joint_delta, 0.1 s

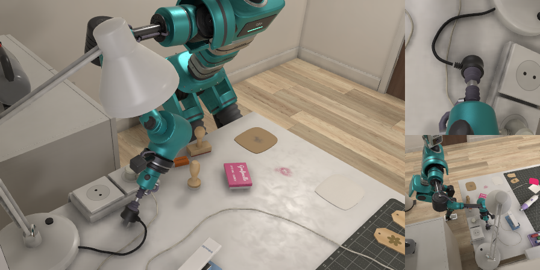R joints 58 97 -42 88 -124 71 -121, 357 -621 35, 6 -63 -78, -81 -49 32, 0. Torso joints 318. Camera 888 -941 663, -59 57 -58, 67 74 4

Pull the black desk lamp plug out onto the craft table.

R500500500500500500500540
